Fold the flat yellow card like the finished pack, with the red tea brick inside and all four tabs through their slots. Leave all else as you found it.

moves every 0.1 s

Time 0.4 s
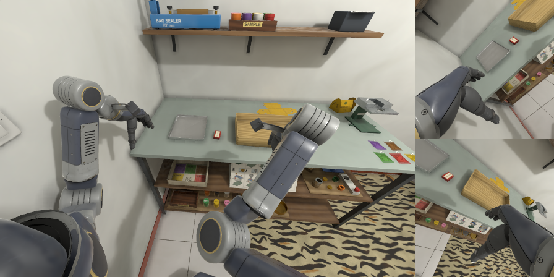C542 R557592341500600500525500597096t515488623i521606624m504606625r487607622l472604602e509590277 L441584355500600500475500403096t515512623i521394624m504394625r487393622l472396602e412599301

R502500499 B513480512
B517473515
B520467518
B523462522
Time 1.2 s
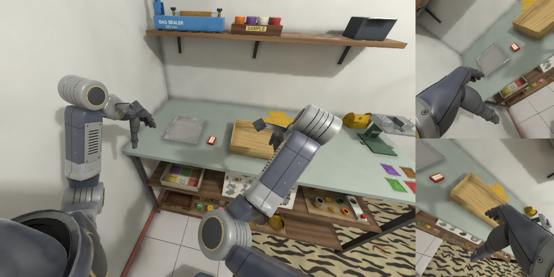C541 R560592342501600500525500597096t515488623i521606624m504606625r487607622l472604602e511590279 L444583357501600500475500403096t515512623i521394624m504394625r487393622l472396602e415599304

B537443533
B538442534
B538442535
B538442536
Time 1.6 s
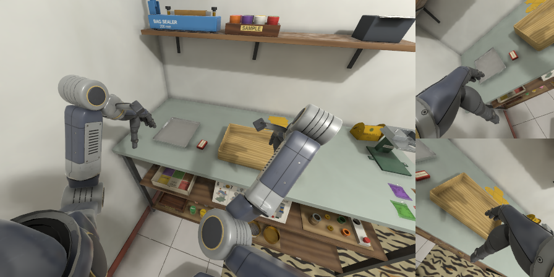C542 R559593342500600500525500597096t515488623i521606624m504606625r487607622l472604602e513590278 L443584356500600500475500403096t515512623i521394624m504394625r487393622l472396602e416599302

B540443537
B539443534
B536443532
B533445531
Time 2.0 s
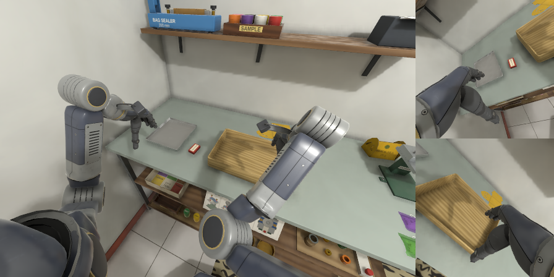C542 R560593340500600500526500597096t515488623i521606624m504606625r487607622l472604602e511591276 L445583354500600500475500403096t515512623i521394624m504394625r487393622l472396602e414599301

B531449529
B530452529
B527457526
B523463521
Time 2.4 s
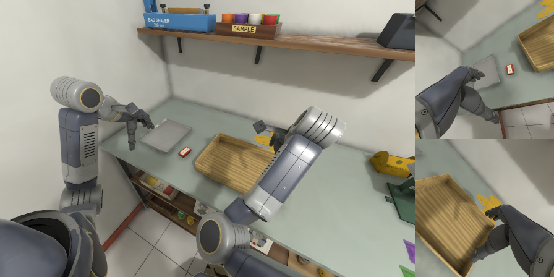C542 R557593338500600500525500597096t515488623i521606624m504606625r487607622l472604602e507591274 L441583353500600500475500403096t515512623i521394624m504394625r487393622l472396602e411600299

B518468516
B515473513
B512481511
B509488508
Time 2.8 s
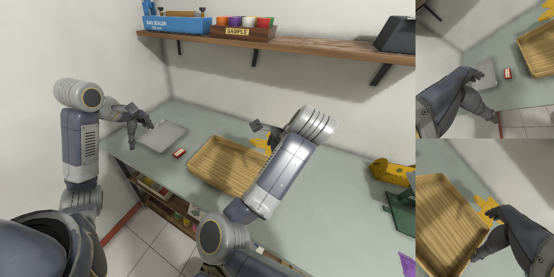C542 R555594341500600499525501597096t515488623i521606624m504606625r487607622l472604602e507592275 L440584355500600499475499403096t515512623i521394624m504394625r487393622l472396602e410601300

R498500499
hold
hold
hold
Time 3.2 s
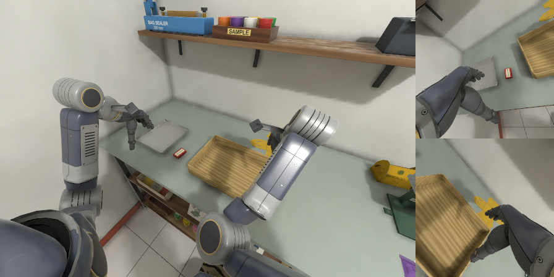C542 R556593341500600500525500597096t515488623i521606624m504606625r487607622l472604602e509592276 L440584355500600500475500403096t515512623i521394624m504394625r487393622l472396602e413601300

hold
hold
hold
hold
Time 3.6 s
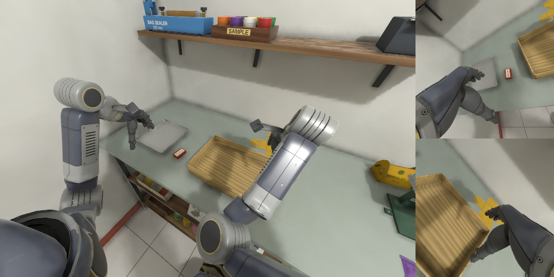C542 R556593341500600500525500597096t515488623i521606624m504606625r487607622l472604602e508592276 L441584355500600500475500403096t515512623i521394624m504394625r487393622l472396602e412601300

hold
R501500500
R503497503502500500500
R504493507504501499500e506499506
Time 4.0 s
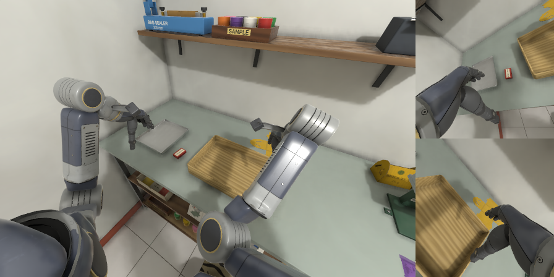C542 R557592342500600502526498597096t515488623i521606624m504606625r487607622l472604602e509591277 L441584355500600500475500403096t515512623i521394624m504394625r487393622l472396602e412601300

R506487511505502498500e510501508
R508482515507502497500e513501510
R509478520510502496500e516501512
R510475523511502495500e520502514
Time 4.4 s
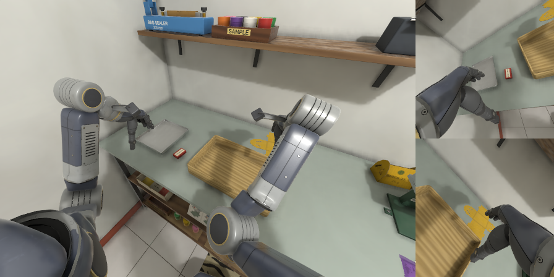C542 R560583351506599513528486595096t515488623i521606624m504606625r487607622l472604602e514592280 L441584355500600500475500403096t515512623i521394624m504394625r487393622l472396602e412601300

R509471525512502495500e524501515 L501500499
R508468527512502495500e527501515
R506469528513501494500e531501515
R504470529512499494500e534501515
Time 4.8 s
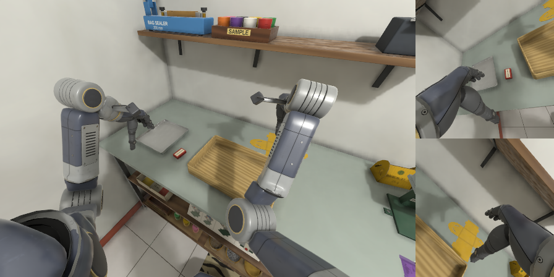C542 R563570364515594530528467590096t515488623i521606624m504606625r487607622l472604602e526594286 L441584355500600500475500403096t515512623i521394624m504394625r487393622l472396602e412601300

R500474529511497495500e537500515
R497479530509495495500e539499513
R495486530507493496500e541497511
R494495529504492497500e544496509
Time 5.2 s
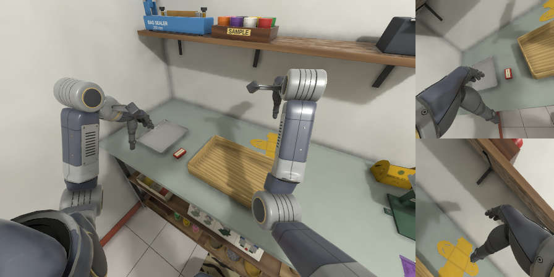C542 R561561378519589542518455588096t515488623i521606624m504606625r487607622l472604602e542593292 L441584355500600500475500403096t515512623i521394624m504394625r487393622l472396602e412601300

R496506527501492498500e545495507
R500516525498493499500e546493504
R506526521495494500500e546492501
R514535517492496502500e546491498
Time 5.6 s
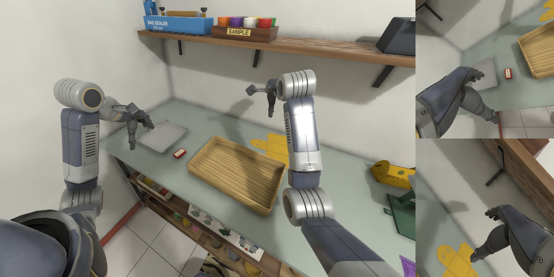C542 R562570389517591538509460591096t515488623i521606624m504606625r487607622l472604602e562591293 L441584355500600500475500403096t515512623i521394624m504394625r487393622l472396602e412601300

R523541512490499503500e545490496
R531545507490502504500e542491493
R536548502489504505500e539492490
R541547497489505506500e536491489
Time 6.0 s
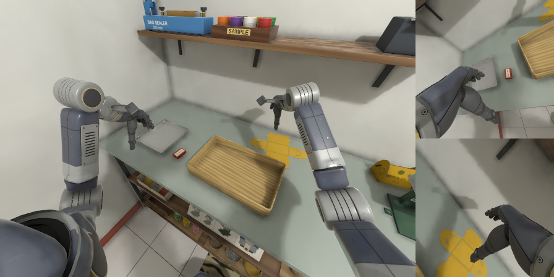C542 R575590391512597521514477596096t515488623i521606624m504606625r487607622l472604602e580588290 L440584355500600500475500403096t515512623i521394624m504394625r487393622l472396602e412601300

R544545493490507507500e533491488
R544542489491509507500e530492487
R543538487492509506500e525492489
R540532486493509505500e521492489
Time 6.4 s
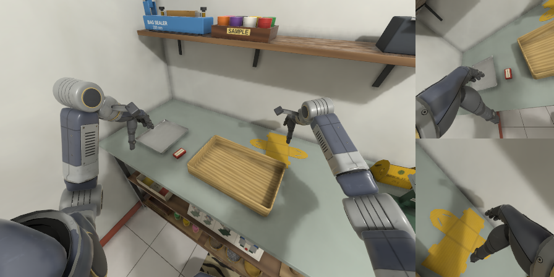C542 R594607386505600507528492596096t515488623i521606624m504606625r487607622l472604602e593585284 L440584355500600500475500403096t515512623i521394624m504394625r487393622l472396602e412601300

R534527486494508504500e517493491
R528521487496507503500e513495493
R521515490497505503500e509495495
R513510493498503502500e505496498
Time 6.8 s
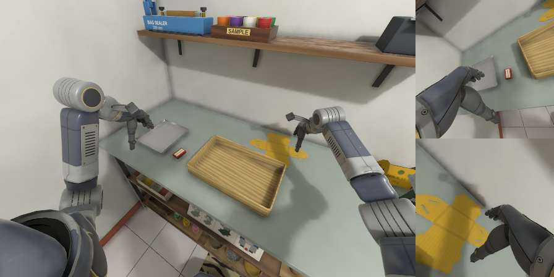C542 R605616381500600500537500593096t515488623i521606624m504606625r487607622l472604602e600584280 L440584355500600500475500403096t515512623i521394624m504394625r487393622l472396602e412601300

R506505496
R501501498
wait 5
R500501498
hold
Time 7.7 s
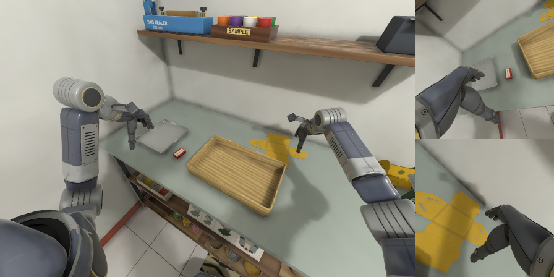C542 R606616381500600500538500593096t515488623i521606624m504606625r487607622l472604602e601584279 L440584355500600500475500403096t515512623i521394624m504394625r487393622l472396602e412600300

R500500498
hold
hold
R501504500t500505501i500496501m500495500r500495500l500497502 L504506503500502500500e497498498
R501508502t500508502m500498500 L509514509500505500500e494499495
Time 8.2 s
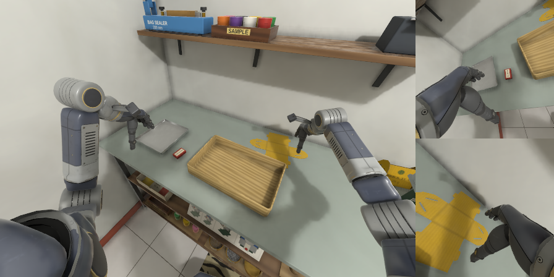C542 R606617381500600500538500593096t515489623i521604625m504605625r488605622l472604603e601584279 L441585356500600500474500404096t515512623i521394624m504394625r487393622l472396602e411601300

R502513504t500502501i500497501m500497500r500498500l500498501 L516523516500508500500e492500493
R504517505t499500500m500498500r500499500l500499501 L521530522500510500500e499504496
R505518506500501500500t500499500 L524534525500511500500e508508500
R504518506 L526536526501512500500
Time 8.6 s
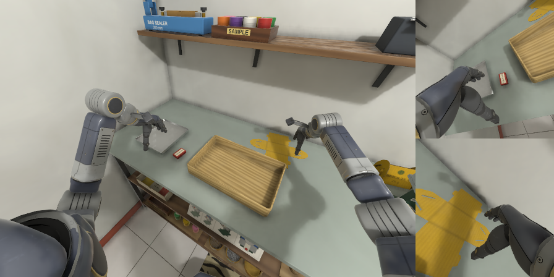C542 R607623383500600500538500592095t515492624i521602626m504602625r488602622l472601604e598585281 L449597365500600499460499408096t515512623i521394624m504394625r487393622l472396602e411603298

R504517505 L525537526501512500500
R504514504 L524537525501512500500
R502509503 L523537523501512500500
R501504501 L520537520501512500500
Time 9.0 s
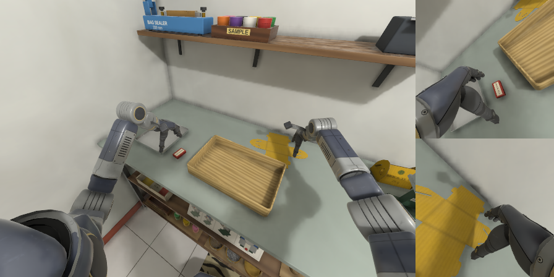C542 R609629386500600500538500592094t515493624i521601626m504602625r488602622l472601604e596585283 L460613376499600499444499417096t515512623i521394624m504394625r487393622l472396602e417606299

R500501499 L515530515501509499500
L510520509501506499500
L505510504
hold
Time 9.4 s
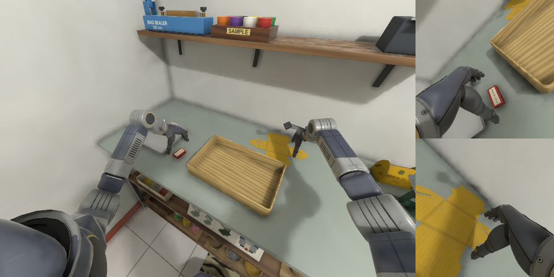C542 R609629386500600500538500592094t515493624i521601626m504601625r488602622l472601604e596585283 L464622381500600500436500423096t515512623i521394624m504394625r487393622l472396602e420608299

hold
L500500499500500500500
hold
R500501499t500503500i500497500m500496500r500496500l500499501
R500505499t500511500i500490500m500488500r500488500l501493503
R500508499t500511500i500490500m500488500r500488500l501491504
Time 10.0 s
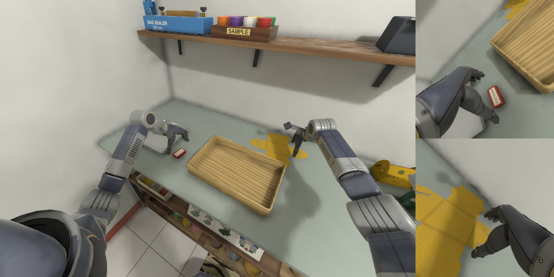C542 R609630386500600500538500592084t515497625i521596626m504596625r488596622l472598606e595585283 L464622381500600500436500423096t515512623i521394624m504394625r487393622l472396602e420608300

R500511498t500509499i500491499m500495500r500495500l500495502
R499512498t500503500i500498500m500496500r500496500l499497501
R499510499i500501500m500499500r500498500
R499506499t500505500i500499500m500497500r500498500
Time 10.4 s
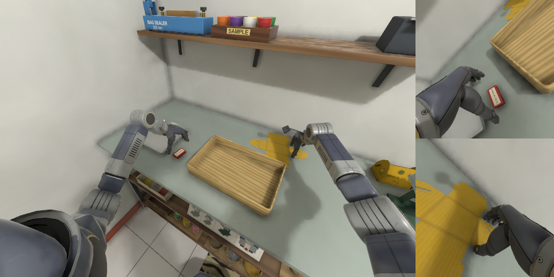C542 R609634386500600500538500592070t515505625i521590626m504589625r488588622l473587610e595587283 L464622381500600500436500423096t515512623i521394624m504394625r487393622l472396602e420608300

Rt500510500i500495500m500497500
hold
Rt501509500i500497500m500497500
Rt501502500i500499500m500499500
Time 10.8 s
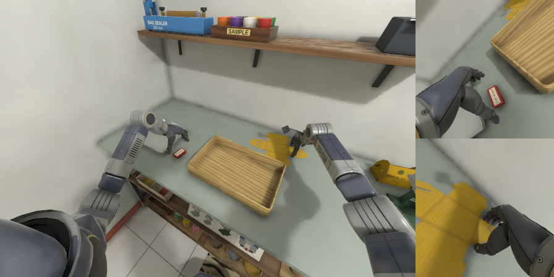C542 R609634386500600500538500592062t515510625i521586626m504587625r488588622l473587610e595587283 L464622382500600500436500423096t515512623i521394624m504394625r487393622l472396602e421608300

R501505498t501500500
R503505497t500499500
R506505494500501500500t500499500
R511505490499503500500m500501500
R514505487499504500500t499498500
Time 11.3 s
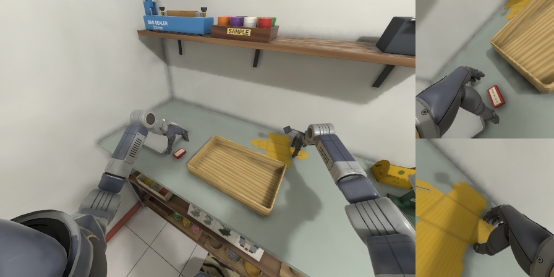C542 R611634385500600500540500592062t516509625i521586626m504586625r488588622l473587610e596587282 L464622382500600500436500423096t515512623i521394624m504394625r487393622l472396602e421608300

R516505486500504500500
R517505486500504500500
R517505486499504500500
R517505486499504499500
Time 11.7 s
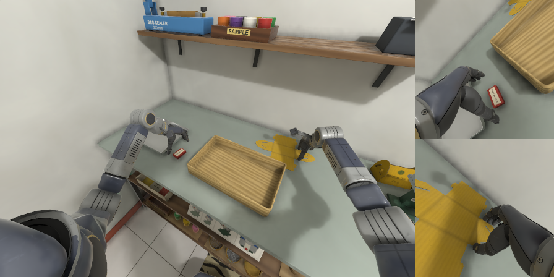C542 R617634380500600500545500589064t517508625i521586626m504587625r488588622l473587610e599589278 L464622382500600500436500423096t515512623i521394624m504394625r487393622l472396602e421608300

R519505485499504499500
R520505483499503500500e511501489
R522505482500502500500
R524505482500502500500
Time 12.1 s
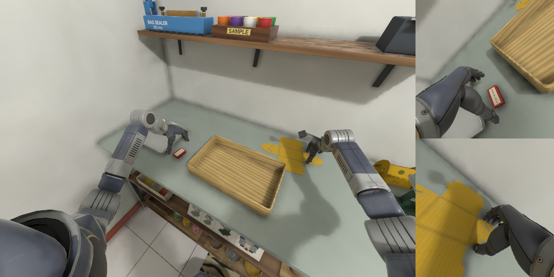C542 R624634374500600500549499587064t518508625i521586626m504587625r488588622l473587610e604591273 L464622382500600500436500423096t515512623i521394624m504394625r487393622l472396602e421608300

R523505482499502500500
R523505481i500501500
R523505481499501500500
R522505480499502500500
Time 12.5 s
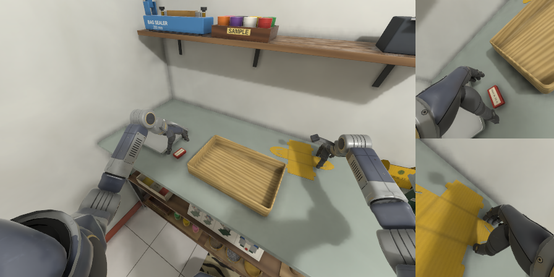C542 R634634368500600500550500587065t517508625i521587626m504587625r488588622l473587610e607592268 L464622382500600500436500423096t515512623i521394624m504394625r487393622l472396602e421608300

R520505478
R518505476
R517505475
R516504475
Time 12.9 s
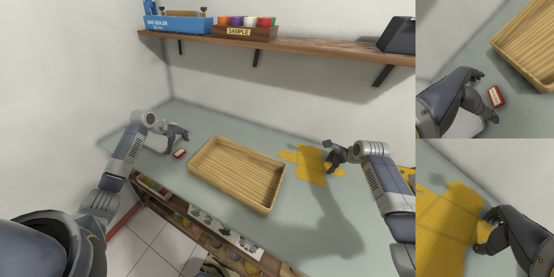C542 R641634359500600500551500586065t517508625i521588626m504587625r488588622l473587610e610595261 L464622382500600500436500423096t515512623i521394624m504394625r487393622l472396602e421608300

R513504474e507505479
R509505473500499500500
R504504472500498500500
R501505471499498500500i500499500
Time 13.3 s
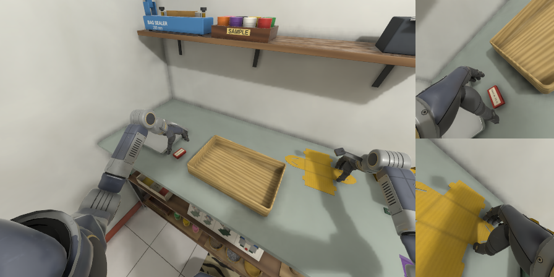C542 R645634349500600500550500587063t517509625i521587626m504587625r488588622l473587610e612599251 L464622382500600500436500423096t515512623i521394624m504394625r487393622l472396602e421608300

R500505471499498500500t497497500
R499505473499497500500t497496500
R499505483t497495500
hold
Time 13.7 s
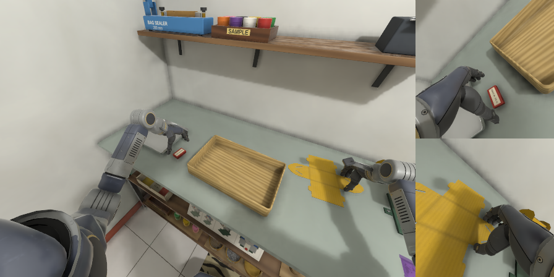C542 R645634340500600500547500588064t516509625i521587626m504587625r488588622l473587610e612603244 L464622382500600500436500423096t515512623i521394624m504394625r487393622l472396602e421608300

R500505497t498495500m500500501
R500501499500500500500
hold
Rt500501500
Rt501502500
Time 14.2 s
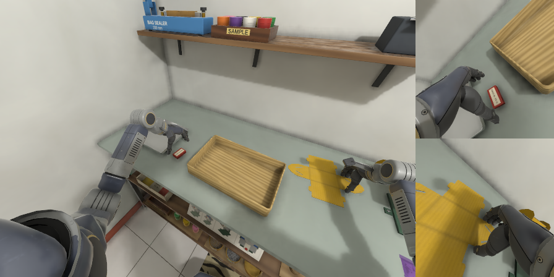C542 R645634340501600500547500588067t514505625i521587626m504587626r488588622l473588610e612603243 L464622382500600500436500423096t515512623i521394624m504394625r487393622l472396602e420608300

hold
Rt501500500i500499500m500498500r500499500l500502499
R499501500500498500500t500504500i500496500m500495500r500495500l500498500
R498500501500496500500t500504500i500496500l500499499
R498499501500495501500t500504500r500496500l499500499
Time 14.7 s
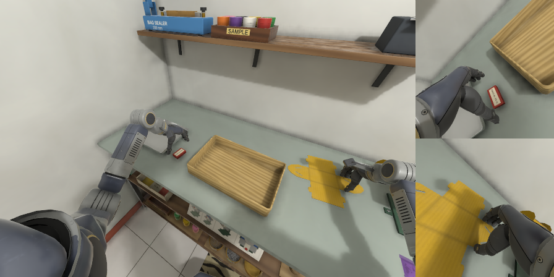C542 R644634340501600500545500589061t515508625i521583626m504584626r488584622l473583611e612603243 L464622382500600500436500423096t515512623i521394624m504394625r487393622l472396602e420608300

R498499502500495501500t500504500i500498500l499503498
R499500501500496500500i500498500l499502498
R499502500t501507500i500495500m500497500
R500504499t501508499m500497499
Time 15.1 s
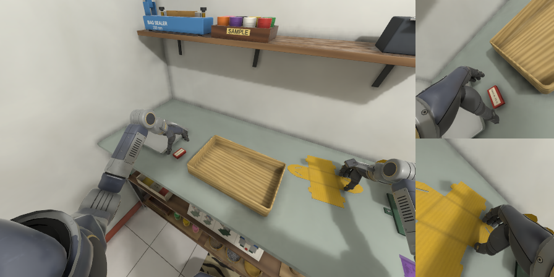C542 R644634341500600500539500592055t515511625i521579626m504582626r488582622l473584609e612602244 L464622382500600500436500423096t515512623i521394624m504394625r487393622l472396602e420608300

R500506499i500496499m500496499r500493500l500494499
Rt500504500i500499500l500493500
Rt500502500m500497500
Rt500501500i500501500m500498500
Rt500500501
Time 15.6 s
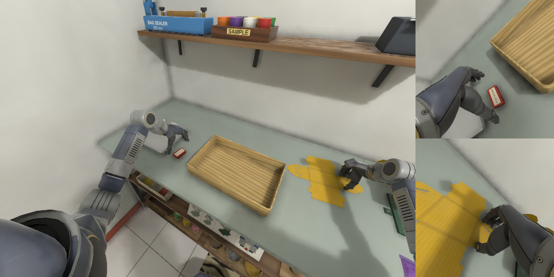C542 R644634341500600500539500592053t515512624i521579625m504581626r488576622l473577609e612602244 L464622382500600500436500423096t515512623i521394624m504394625r487393622l472396602e421608300

Rt500499501
R499506496t500499500
R499506493
R498506488t500498500
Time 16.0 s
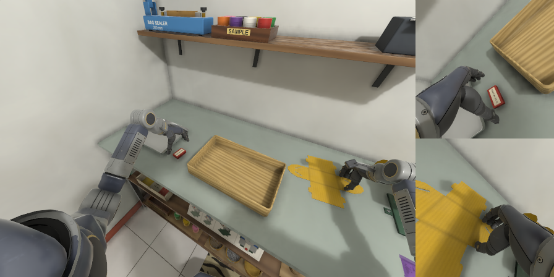C542 R644634340500600500539500592053t516513624i521580625m504582626r488576622l473577609e612602243 L464622382500600500436500423096t515512623i521394624m504394625r487393622l472396602e421608300

R497506483i500501500
R496506481
R496506480t499497500
R495506479500499500500
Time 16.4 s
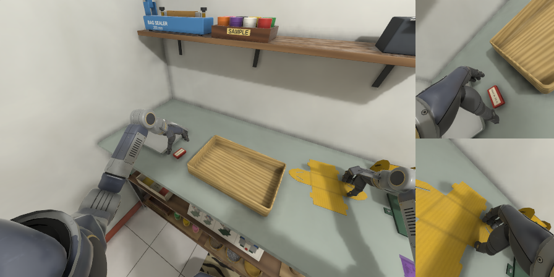C542 R642634333500600500539500592053t516513624i521580625m504582626r488576622l473577609e611606238 L464622382500600500436500423096t515512623i521394624m504394625r487393622l472396602e421608300

R493506477500498500500
R490506476500497500500e494509480
R488506475500496500500
R488506474500496500500
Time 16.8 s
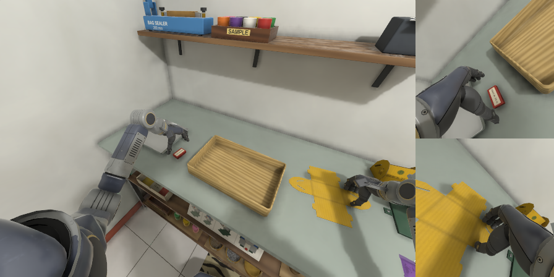C542 R638634323500600500535500594054t516513624i521581625m504582626r488576622l473577609e608610230 L464622382500600500436500423096t515512623i521394624m504394625r487393622l472396602e421608300

R488506474500496500500
R487506475499495501500
R486506476500494501500
R485506476500493500500
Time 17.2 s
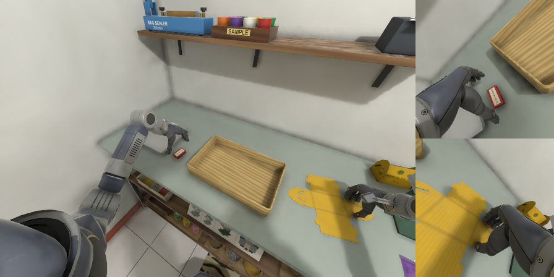C542 R633634313500600500528500596054t515513624i521581625m504582626r488576622l473577609e603614222 L464622382500600500436500423096t515512623i521394624m504394625r487393622l472396602e421608300

R484506476500493500500e488509482
R484506476500493500500
R484506476500492501500
R483506477500492501500
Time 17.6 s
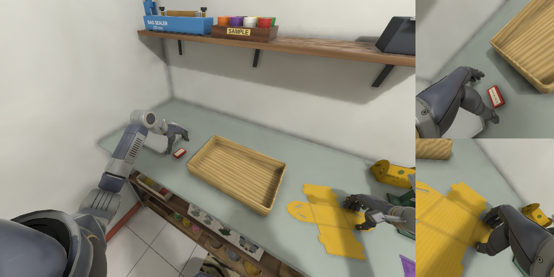C542 R627634304500600500517500599054t514513624i521581625m504582626r488576622l473577609e598618216 L464622382500600500436500423096t515512623i521394624m504394625r487393622l472396602e421608300

R483506477500493500500
R483506477500493500500
R483506477500493501500
R483506477500493501500e474513496
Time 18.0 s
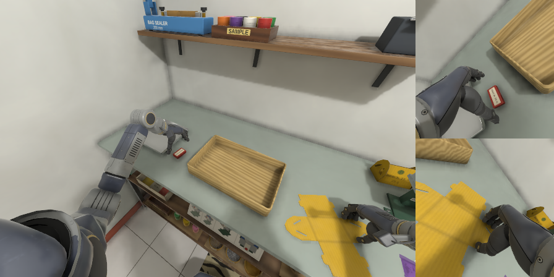C542 R620634295501600500507500600054t513513624i521581625m504582626r488576622l473577609e591621211 L464622382500600500436500423096t515512623i521394624m504394625r487393622l472396602e421608300

R483506477500493501500e470515502
R483506478500494501500e469515505
R484505478500494500500e470514507
R487505481500495500500e475511507
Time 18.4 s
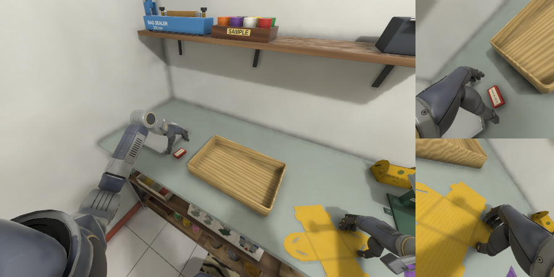C542 R613634287501600500497500600054t513513624i521581625m504582626r488576622l473577609e579627212 L464622382500600500436500423096t515512623i521394624m504394625r487393622l472396602e421608300

R491506486500497501500e482507506
R495506492500498501500e490504504
hold
R499505497
hold
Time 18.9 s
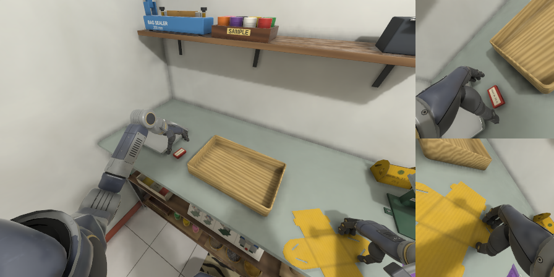C542 R611634284501600500494501600054t513513624i521581625m504582626r488576622l473577609e575629214 L464622382500600500436500423096t515512623i521394624m504394625r487393622l472396602e421608300

Lt500499500i500501500m500502500r500502500l500501501
R500503498 L500506499t500490501i500510501m500510500r500510500l500507504
R500500498e501500503 L501514498t500488501i500513501m500512500r500512500l500508504
R500491498e506498505 L501523498t500485501i500513501m500512500r500512500l501508504
